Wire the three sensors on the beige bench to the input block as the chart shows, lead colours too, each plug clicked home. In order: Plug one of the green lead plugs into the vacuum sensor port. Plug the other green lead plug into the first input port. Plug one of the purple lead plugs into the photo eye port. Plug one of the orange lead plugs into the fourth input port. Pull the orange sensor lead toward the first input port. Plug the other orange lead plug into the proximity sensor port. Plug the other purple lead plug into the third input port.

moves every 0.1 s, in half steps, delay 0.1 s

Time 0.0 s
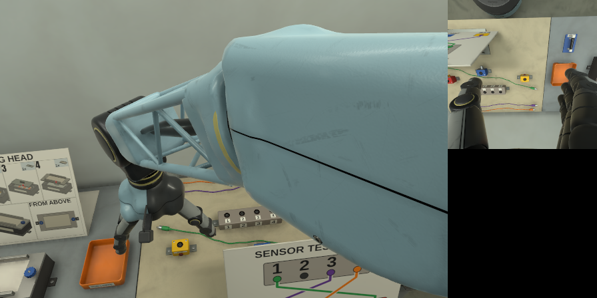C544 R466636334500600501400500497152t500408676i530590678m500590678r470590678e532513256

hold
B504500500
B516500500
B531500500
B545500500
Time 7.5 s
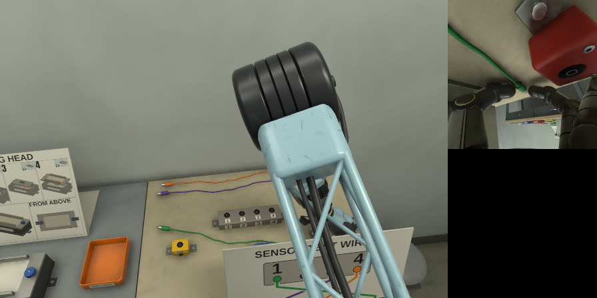C544 R587714356551581472560490579020t500477658i530625657m500520660r470625657e520555332

Rt500503500m500495500
Rt500504500m500495500
Rt500500499m500499499
Rt500505497i500498502m500491495r500498502
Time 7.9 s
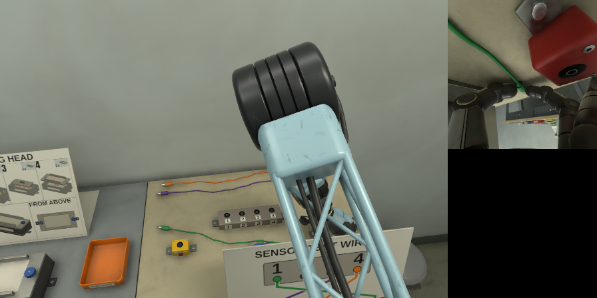C544 R587714356551581472560490579012t500479658i530625657m500515660r470625657e520555332

Rt500507495i500493506m500488492r500493506
Rt500509496i500491508m500487493r500491508
Ri500491507r500491507
Rt500510495i500492506m500486493r500492506
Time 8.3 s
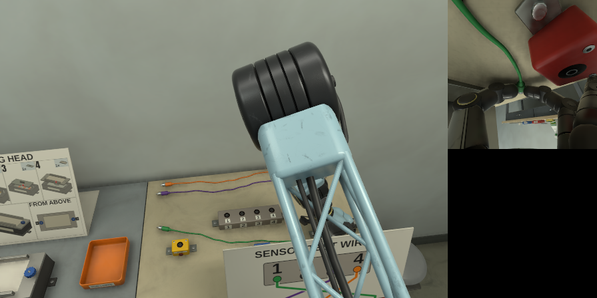C544 R587714356551581472560490579007t500481657i530620661m500512658r470620662e520555332

Rt500511494i500490507m500483491r500492505
Rt500513492i500492506m500481488r500497502
Rt500515491i500493505m500477485
R500496498499500506500t500517489m500475482r500503498
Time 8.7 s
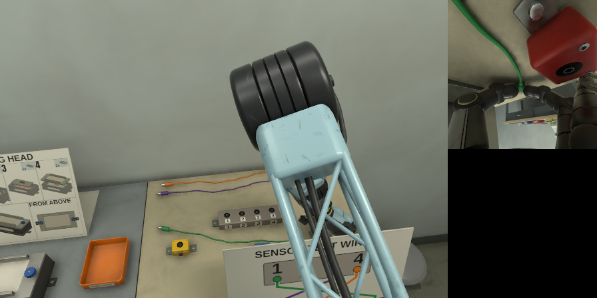C544 R587714357551582473560488579007t500481658i530614666m500512659r470606672e519555332

R500486500500498512500t500518488m500474481r500503498
R495468507505494523500t500520488m500472481
R490452517508492531500
R484438530513490538500e615404448
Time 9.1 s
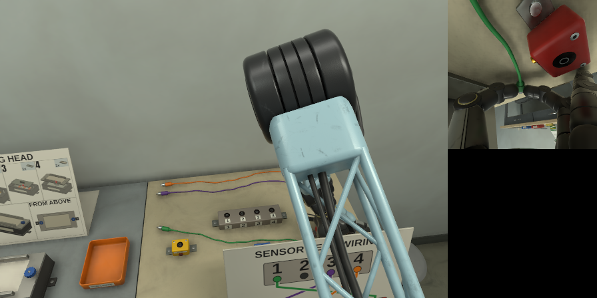C544 R586711357545586476559491580007t500481658i530606672m500511659r470605672e525548330

R478430541516490545500e618408440
R473428547517490549500e614418436
R475436545517490547500e610436441
R478446543518490545500e606454449
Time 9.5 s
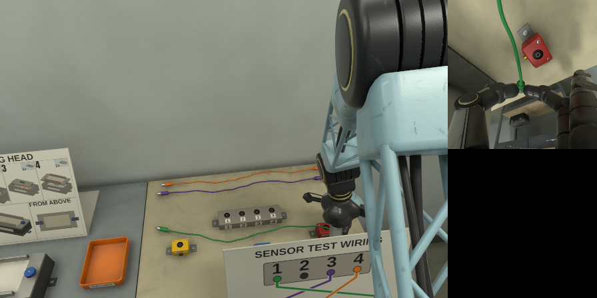C544 R582699364524596486555499584006t500482659i530604673m500512660r470605672e547530318

R480456540518490543500e603470456
R485470532518492543500e604484465
R488480525518492543500e603496472
R493488519518492543500e604506477
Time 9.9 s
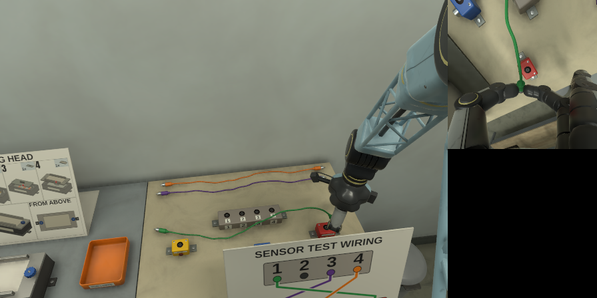C544 R576688373491600500547504588006t500482659i530604673m500512660r470605672e566524310

R496496514518492541500e606518481
R501502508518492541500e605528485
R503506505520490545500e606540491
R503510505523490552500e605554499
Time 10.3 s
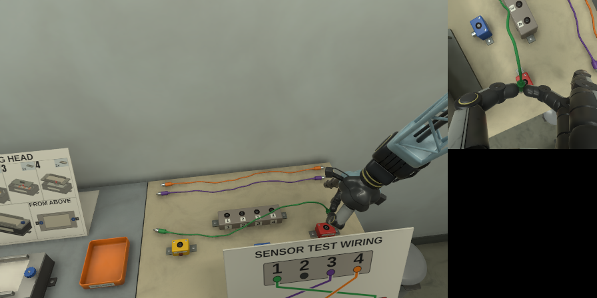C544 R574687376464593509539506592006t500482659i530604673m500512660r470605672e585526307

R506514503525490554500e606570505
R506516503523490552500
R506514501522490546500
R506510501519492539500e607580485
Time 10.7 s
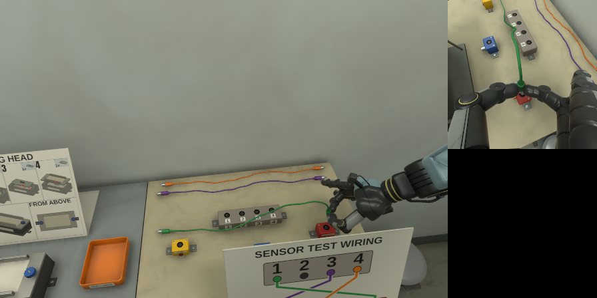C544 R574689377434573517529504596006t500482659i530604673m500512660r470605672e606539307

R504508501514494528500e581564485
hold
R498502500501500506500
hold
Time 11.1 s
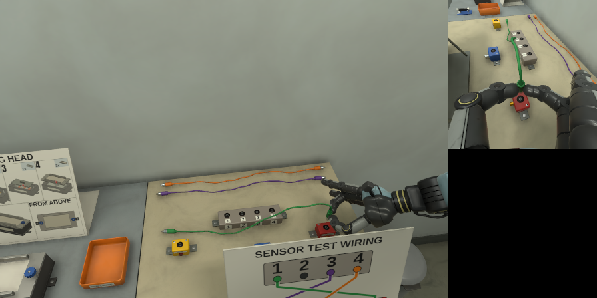C544 R575690377420557520524500597006t500482659i530604673m500512660r470605672e621551306

hold
hold
hold
hold
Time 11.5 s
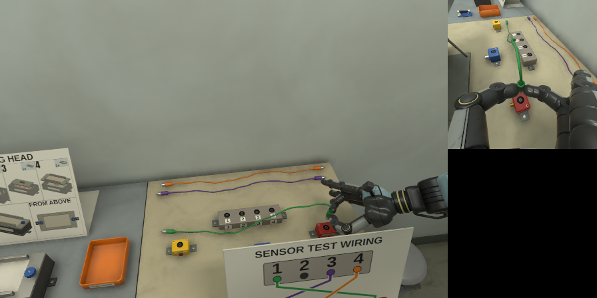C544 R574690377419556520524500597006t500482659i530604673m500512660r470605672e622551306

hold
hold
hold
hold
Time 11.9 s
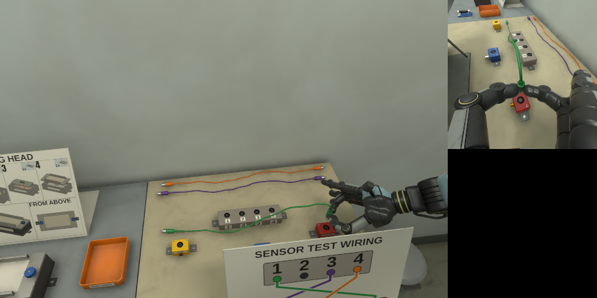C544 R574690377419556520524500597006t500482659i530604673m500512660r470605672e622551306

hold
hold
hold
R504516499
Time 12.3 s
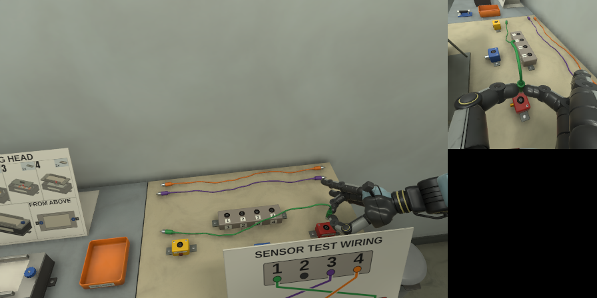C544 R574690377419556520524500597006t500482659i530604673m500512660r470605672e622551306

R508534499498500500500
R508540499
R504534501498500498500
R502526498
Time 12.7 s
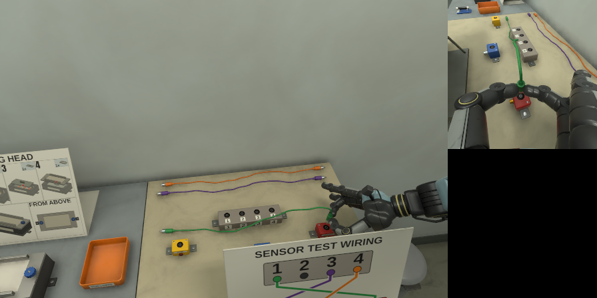C544 R576696377419556519524501597006t500482659i530604673m500512660r470605672e623556307

R502518500
R500516500
R498514500
R498510500
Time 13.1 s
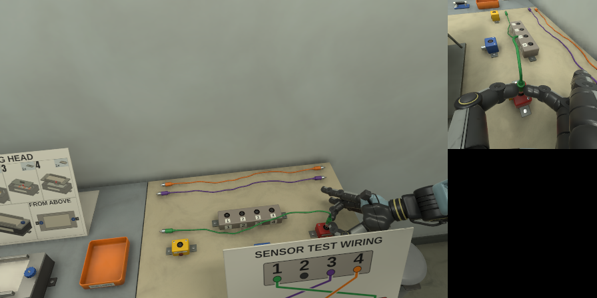C544 R576701376420557519524501597006t500482659i530604673m500512660r470605672e624559309

R500508500
R500508500
R500508500
hold
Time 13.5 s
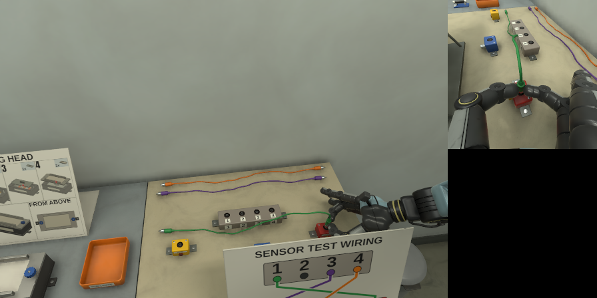C544 R576702376420557519524501597006t500482659i530604673m500512660r470605672e625560309

R500508500
hold
R500508500
hold
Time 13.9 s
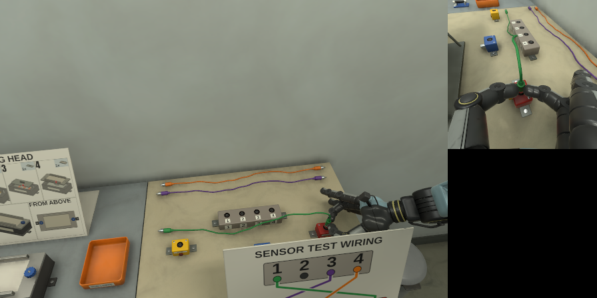C544 R576702376420557519524501597006t500482659i530604673m500512660r470605672e625561309

R500510500
Rt500520486m500471479
R500510500
hold
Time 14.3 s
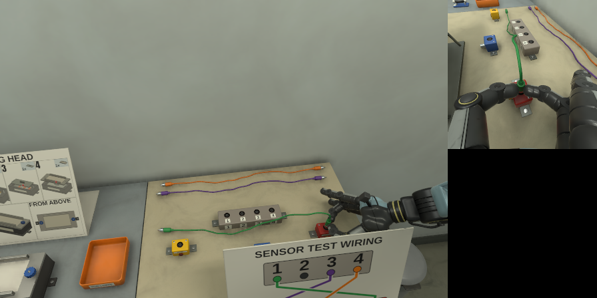C544 R576702376420557519524501597006t500482659i530604673m500512660r470605672e625561309

R500508500
hold
hold
R500508500
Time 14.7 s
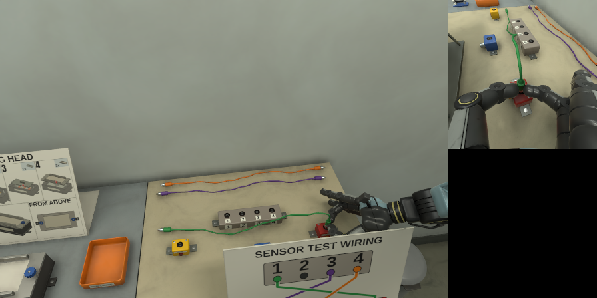C544 R576703376420557519524501597006t500482659i530604673m500511660r470605672e625561310

hold
R500508500
hold
R500508500
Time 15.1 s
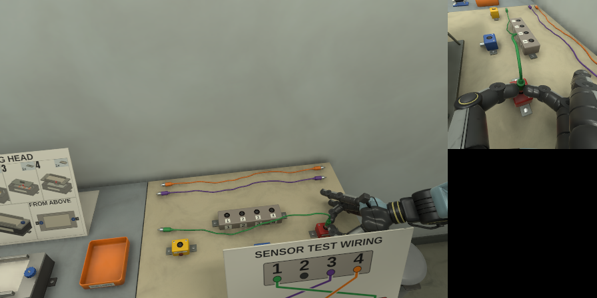C544 R576703376420557519524501597006t500482659i530604673m500511660r470605672e625562310

R500508500
R500510500
hold
hold
